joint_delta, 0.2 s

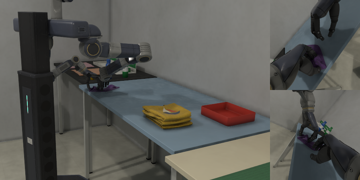R joints 27 82 -128 111 -17 -40 107, 419 52 48, 28 32 -91, 61 67 42, 20, tips 15 29 124, 21 64 125, 4 65 125, -13 65 122, -28 67 109. L joints 67 17 -65 107 45 -80 -40, 446 158 20, 8 -8 -99, -68 72 -11, 42, tips 15 -18 124, 21 -75 125, 4 -75 125, -12 -75 122, -28 -77 109. Torso joints 547. Base. Camera -1016 -1417 564, 75 61 -25, 64 -77 2

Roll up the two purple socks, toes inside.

R500500500500500500500501t500500500i500500500m500500500r500500499l500500500 L515489502502507498483490t500496500i500501500m499500500r500505500l500504500 B500500500
